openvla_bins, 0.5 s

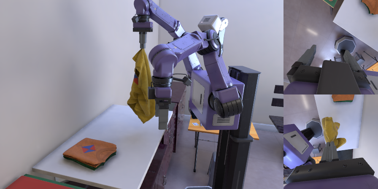R 6 -258 1121, -1 95 30, -96 -9 26, 2. L 67 86 731, 0 95 30, -4 -30 95, 94. Base. Camera 610, 0 -95 -30

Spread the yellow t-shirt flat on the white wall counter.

128 128 129 128 128 128 0 127 128 129 128 128 128 255 128 128 95
